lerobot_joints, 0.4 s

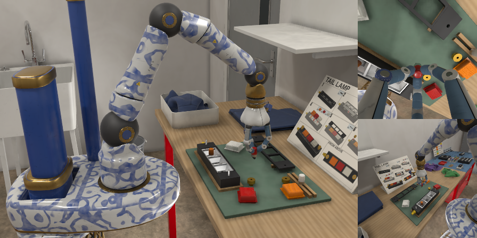R joints -30 23 -18 108 9 50 78, 478 118 110, 1 0 -100, 34 -94 0, 12, tips 0 -13 145, 13 8 145, -12 7 145. Torso joints 541. Base. Camera 243 -1056 676, -1 93 -36, 100 0 -3
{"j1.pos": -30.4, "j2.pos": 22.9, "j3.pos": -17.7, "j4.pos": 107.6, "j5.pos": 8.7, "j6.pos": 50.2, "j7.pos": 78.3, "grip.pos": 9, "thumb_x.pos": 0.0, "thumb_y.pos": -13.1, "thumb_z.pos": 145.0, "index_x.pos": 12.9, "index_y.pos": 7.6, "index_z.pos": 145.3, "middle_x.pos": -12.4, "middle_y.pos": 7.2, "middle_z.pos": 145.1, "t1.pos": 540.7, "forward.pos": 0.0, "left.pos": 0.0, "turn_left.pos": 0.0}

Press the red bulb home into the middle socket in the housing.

{"j1.pos": -40.0, "j2.pos": 12.2, "j3.pos": -16.5, "j4.pos": 124.0, "j5.pos": 4.9, "j6.pos": 44.4, "j7.pos": 90.2, "grip.pos": 0, "thumb_x.pos": 0.0, "thumb_y.pos": 4.2, "thumb_z.pos": 134.6, "index_x.pos": -11.0, "index_y.pos": -5.9, "index_z.pos": 128.1, "middle_x.pos": 10.4, "middle_y.pos": -6.1, "middle_z.pos": 128.3, "t1.pos": 540.7, "forward.pos": 0.1, "left.pos": 0.0, "turn_left.pos": 0.0}
